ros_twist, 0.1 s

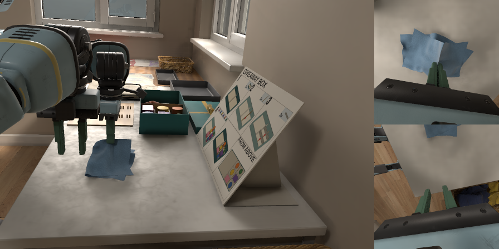R 419 -200 153, 0 1 -100, 100 0 0, 30. L 477 32 73, -1 0 -100, -3 -100 0, 2. Base. Camera 552 -815 444, 15 92 -35, 99 -14 7

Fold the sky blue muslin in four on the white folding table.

right_twist: {linear: {x: 0.000, y: 0.000, z: 0.000}, angular: {x: 0.00, y: 0.00, z: 0.00}}
right_gripper: {position: 0.030}
left_twist: {linear: {x: 0.004, y: 0.003, z: -0.022}, angular: {x: 0.00, y: 0.00, z: 0.00}}
left_gripper: {position: 0.003}
cmd_vel: {linear: {x: 0.000, y: 0.000}, angular: {z: 0.00}}
